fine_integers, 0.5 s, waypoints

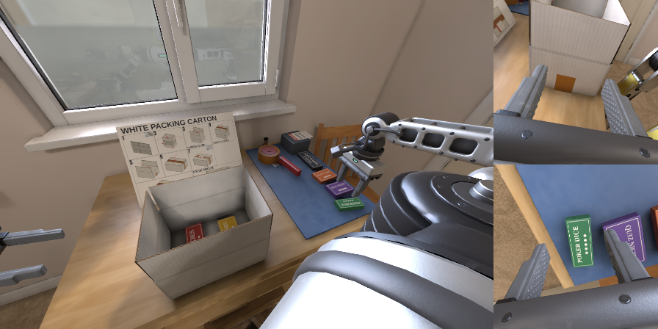R 167 -559 126, 0 1 -100, 89 -47 -1, 60. L 456 126 199, -34 -90 -26, -93 36 0, 60. Base. Head -42 38. Camera 104 -58 513, 59 -53 -62, -67 -74 0
16700,-55942,12636,-26822,-16203,-50,6030,45634,12555,19917,10909,-15828,8326,6013,0,0,0,-7305,6635

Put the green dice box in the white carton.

15823,-57538,11850,-27686,-14854,-38,5730,45634,12535,19945,10909,-15826,8323,6013,0,1,-2,-7305,6635
